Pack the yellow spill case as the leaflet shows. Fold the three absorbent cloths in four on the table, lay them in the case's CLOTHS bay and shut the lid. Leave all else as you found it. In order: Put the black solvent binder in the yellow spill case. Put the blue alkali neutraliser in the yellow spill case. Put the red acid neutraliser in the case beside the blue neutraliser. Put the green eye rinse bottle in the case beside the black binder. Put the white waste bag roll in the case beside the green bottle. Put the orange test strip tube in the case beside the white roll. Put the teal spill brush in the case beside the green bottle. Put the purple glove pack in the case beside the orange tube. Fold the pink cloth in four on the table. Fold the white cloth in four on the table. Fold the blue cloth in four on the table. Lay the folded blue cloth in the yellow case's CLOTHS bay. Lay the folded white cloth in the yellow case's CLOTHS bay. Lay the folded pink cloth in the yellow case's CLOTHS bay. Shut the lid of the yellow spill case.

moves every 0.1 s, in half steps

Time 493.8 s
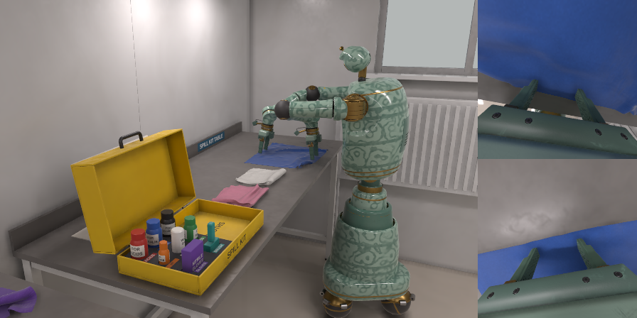C516 R534656824485599507543500590074e605577846 L603656790512599494544500590074e552581740

R500500500
L502502499
R500502500
R500504500 L500504500
R500504500 L500504500
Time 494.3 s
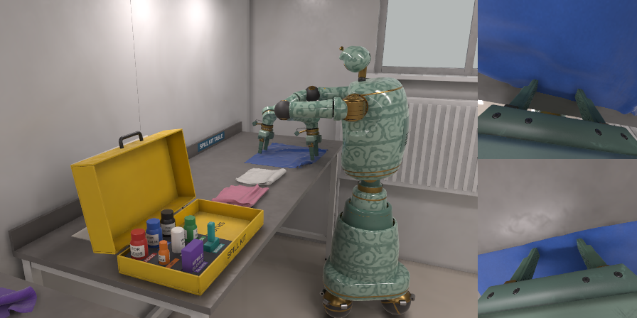C516 R533657824485599507543500590074e605578846 L603657790512599494544500590074e552581740

R500504500 L502504499500498500500
R500504500 L502504499
R500504500 L502504499
R500504500
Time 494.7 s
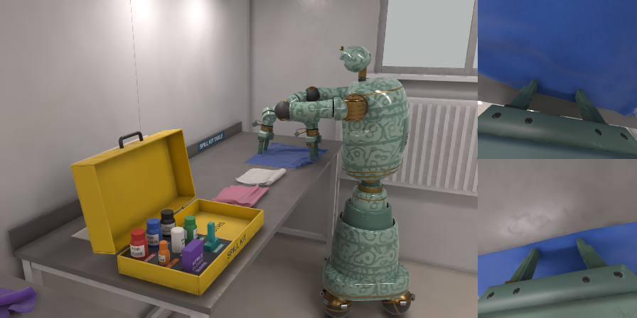C516 R533658824485599507543500590074e605579845 L603658790512599494543500590073e552582739

hold
hold
hold
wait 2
R500504500500500500496 L500504500498502501496
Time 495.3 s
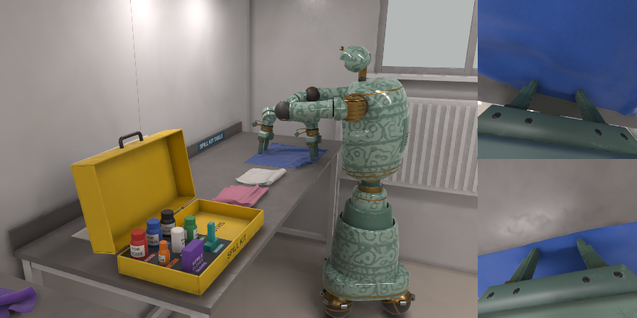C516 R533658824485599507543500590074e605579845 L603658790512599495543500590073e552582739

R498504501500500500490 L500504500498502501491
L497504499
R498504501498500501497 L497504499498500501496
R496504502 L496504500
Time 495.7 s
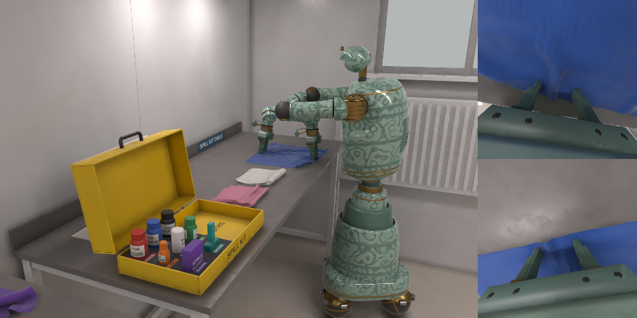C516 R533658824485599507543500590061e604579844 L603658791512599494544500590060e553582740

R496504502500500500495 L496504500498500501496
R496504502
R496504502500500500495 L496504500498498501495
hold
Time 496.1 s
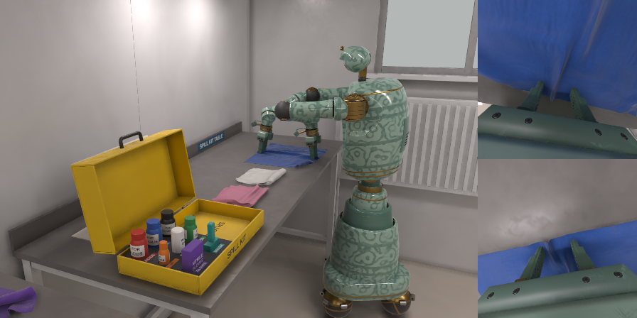C516 R532658824486599507543500590051e604579843 L602658791512599494544500590051e552582740

R498504501498500501496 L496504502498500501495
R498504501
R496504502500500500495 L496504500500500500496
L496504500
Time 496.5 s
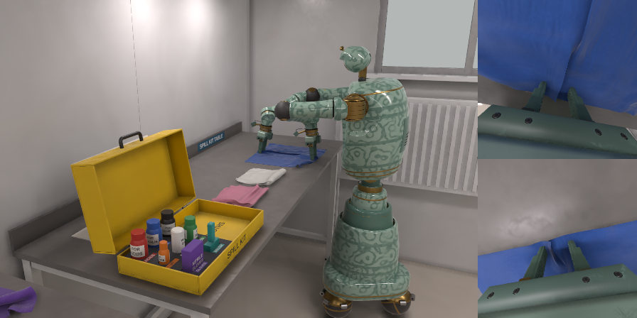C516 R532658824486599507543500590042e604580843 L602658791512599495544499590042e552582739

R498504501500500500496 L496504500498500501495
R498504501
R496504502500500500495 L496504502498500501496
hold
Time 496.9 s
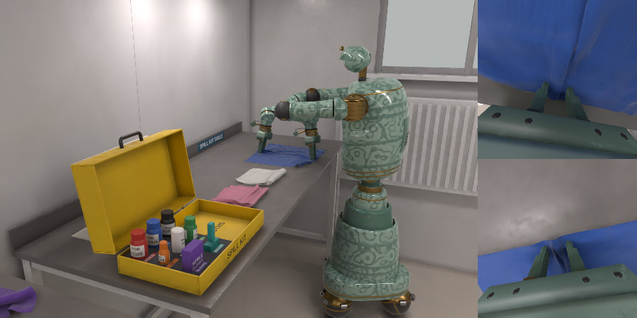C516 R531658825486599507543500590033e604580842 L601658791512599494544500590033e552582740

R498504501500500500496 L496504500500500500495
R499504503
R499504503498500501495 L496504500500500500496
R497504504
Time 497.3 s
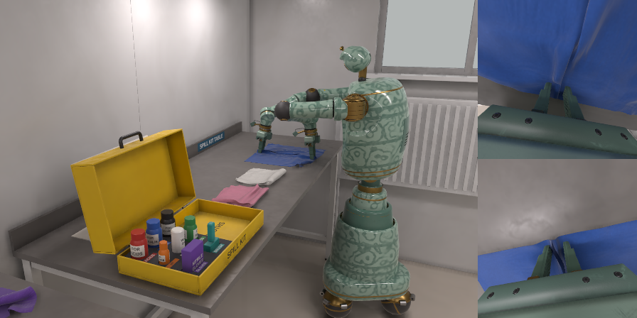C516 R531658825486599507543500590024e604580842 L601658791512599495544500590025e552582739

R496504502500500500496 L496504502498498501495
hold
R498504501500500500495 L496504502500500500495
hold
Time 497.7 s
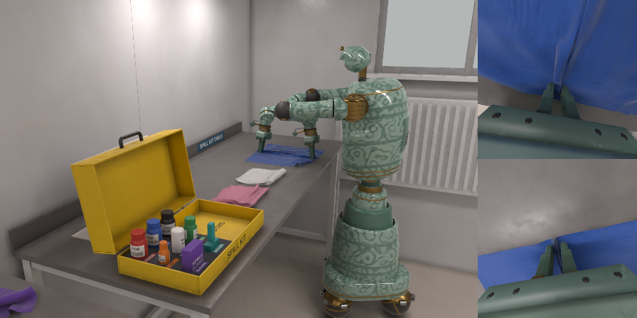C516 R530658825486599507543500590015e604581842 L600658792512599494544500590015e552582739

R496504502500500500492 L496504500500500500492
R496504502500500500492 L496504500500500500492
R496504502500500500495 L496508500
hold
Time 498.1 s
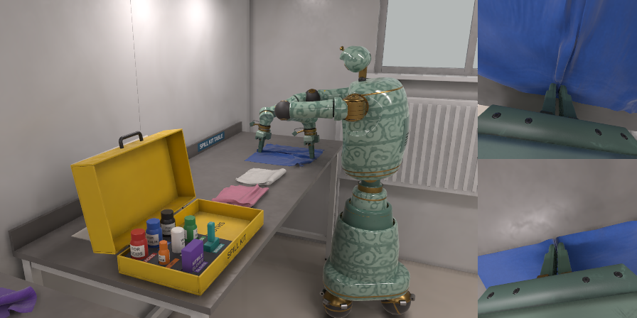C516 R530658825486599507543500590003e604581841 L600657792512599494544500590008e552581739

hold
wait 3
L500500500
hold
hold
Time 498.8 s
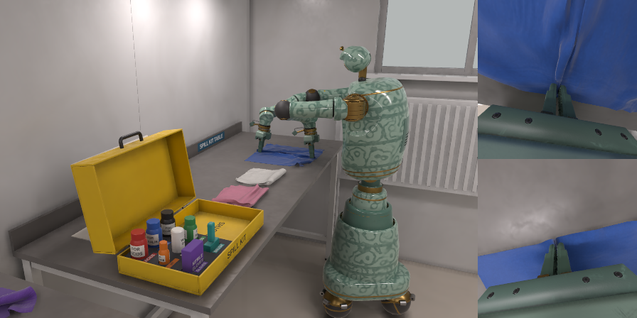C516 R530658825486599507543500590003e604581841 L600657792512599494544500590006e552581739

hold
hold
L500500500
hold
hold
hold
L500500500
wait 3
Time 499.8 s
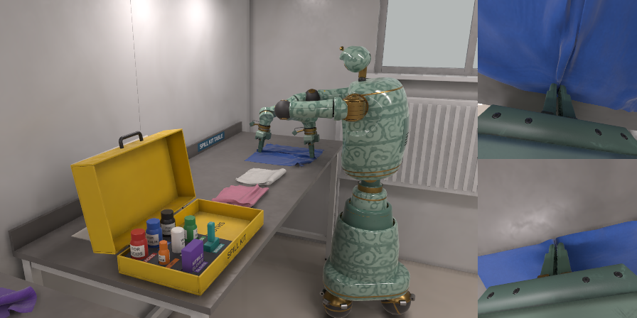C516 R530658825486599507543500590003e604581841 L600656792512599494544500590006e552581739

L500500500500500500508
hold
hold
hold
L500500500500500500486
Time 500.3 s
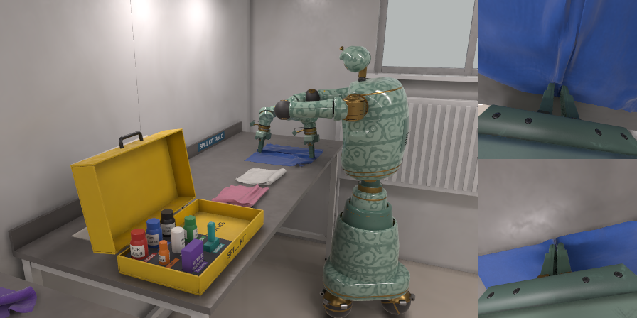C516 R530658825486599507543500590003e604581841 L600657792512599494544500590014e552581739

hold
hold
hold
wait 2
R501490502499502498500 L497494499501500502500
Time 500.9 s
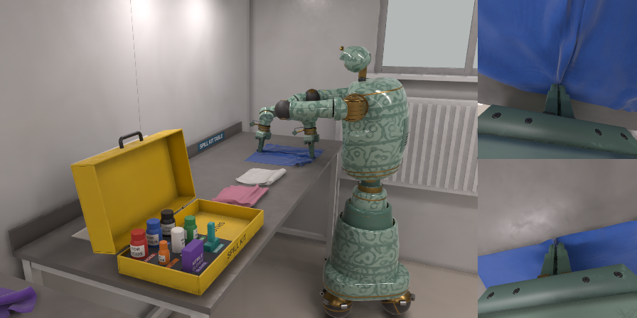C516 R530658825486599507543500590003e604581841 L600656792512599494544500590002e552581739

R500474504498502496500 L492484497503502505500
R497456508497504495500 L491466495504504509500
R500444509496506493500 L491450495505504511500
R502436508494506492500 L489442496505504511500
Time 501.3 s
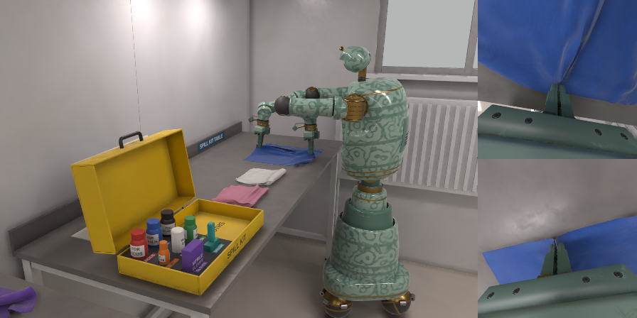C516 R529650827490599505546500589003e603577840 L598650791506600497546500589002e552574738

R501434511494506492500 L488440497505506511500
R503434514496508491500 L484438494503508512500
R507438519496512493500 L483440488503512512500
R511440522496518497500 L479440484502518508500e500462469
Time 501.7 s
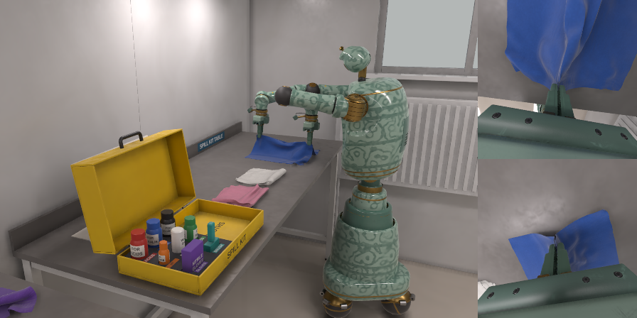C516 R530636830495600502551501586003e603571839 L594637790497600501551501586002e552562735

R512442525498524501500 L475442481500524504500
R516444528501526502500 L472444480499526503500
R519444529499528503500 L471446476499528503500
R519444531499528503500 L471446476499528503500
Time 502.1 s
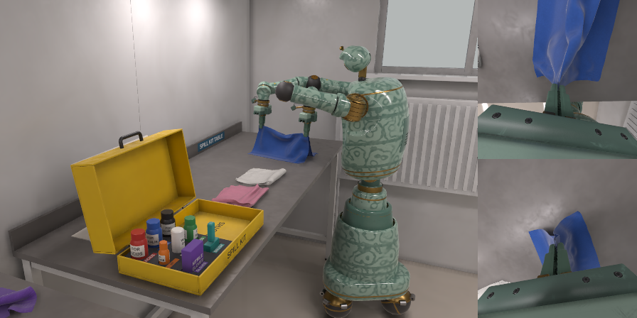C516 R533624836494600502567502575003e607561848 L588625786495600502566502575002e552556725

R518444531499528503500 L469444477499528503500
R519448529499526503500 L467448478498526505500
R518452527500526504500 L466454481498526505500
R517460525500528504500 L462462485498526505500
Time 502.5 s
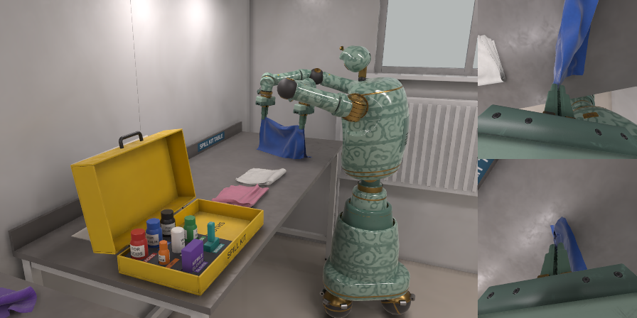C516 R536612842492600504580505560003e612553855 L581613781492600503580504560002e553552715

R516468523500528504500 L457470490498526505500
R515478522498526505500 L453476494498526505500e498514477
R514484520498526505500 L450484498499526507500
R514486520498526505500 L447488501497526508500
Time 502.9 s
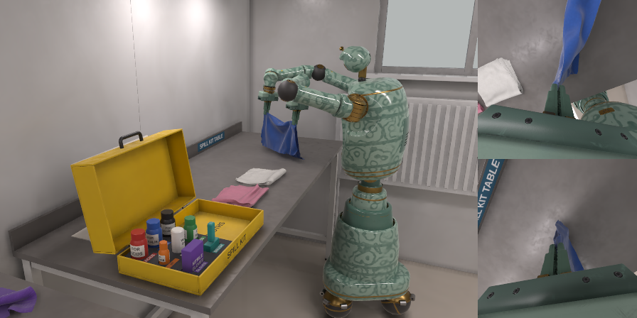C516 R540607847488599505591508542003e616549861 L570608780489599504590508542002e553554709

R515486517499526507500 L447488501497526508500
R515490517499526507500 L447488501500526509500
R513490518499526507500 L447490501500526509500
R513488518497526508500 L445490500497526508500
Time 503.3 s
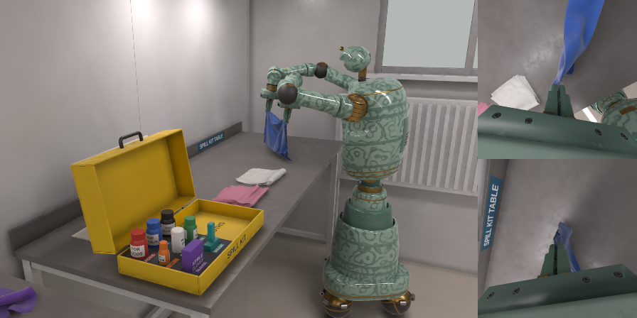C516 R542605851484599507596514523003e621546867 L559606780485599506596514524002e552558706

R516488519497526508500 L445490502497526508500
R516488519498526505500 L445490502500526509500
R513488518498526505500 L447488501500526509500
R511490517499528507500 L445490502499526507500
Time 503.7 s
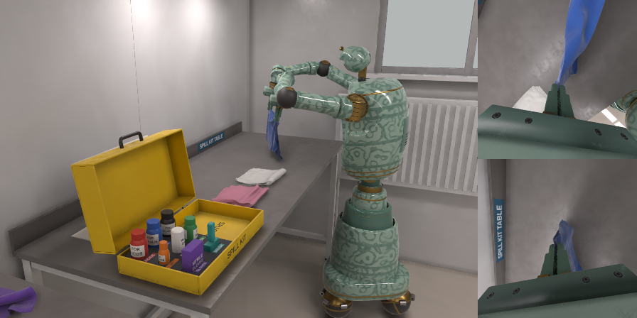C516 R545602855481598509598519504003e625544871 L547604781481598508598519504002e552561705

R509492518499526507500 L446492508499526507500
R504494518500524509500 L444496512499524512500
R498496514499520512500 L441498516500520513500
R492498515499518512500 L439498521500518513500
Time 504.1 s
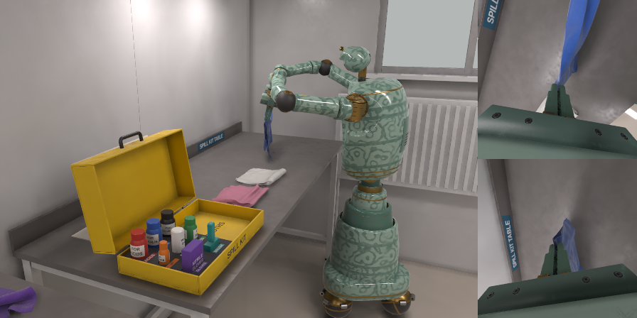C516 R546601859476596512596526486003e628543874 L534603783476596511596526487002e551566707

R486502513499518512500 L438500524500518513500e493530528
R486504511498518514500 L437502526498518514500
R484502512499518516500 L435504527499518516500
R486502513500518513500 L438504528501518515500
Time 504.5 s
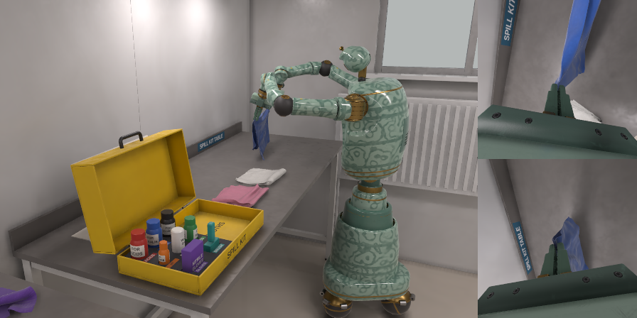C516 R543602862468594515590535473003e629544876 L520603789469594514590534473002e549572713

R486502513499518512500 L439502525501518515500
R487502511499516512500 L444502523500516513500
R488500508499514512500 L454502520501512511500
R492500506500510509500 L466498517503510510500
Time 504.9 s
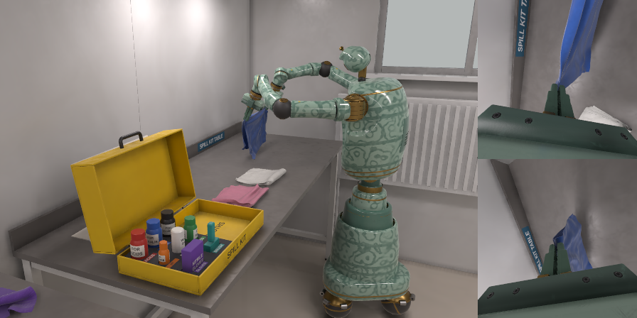C516 R540603865462591519583542462003e629546876 L507604794463591517583541463002e549576718

R495500504500506504500 L477498511502508508500
L487498506
R500498500501502502500
hold
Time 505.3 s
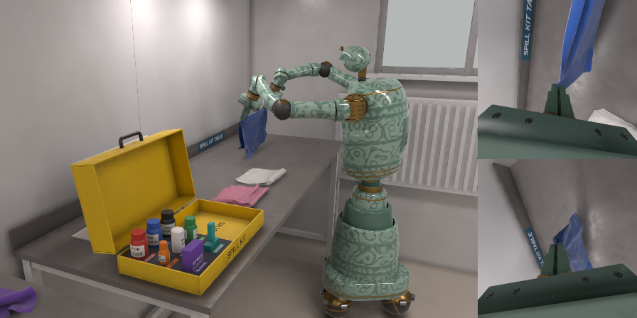C516 R539603865461590520581544460003e629546877 L504604796460590519581544460002e549577720

hold
hold
hold
hold
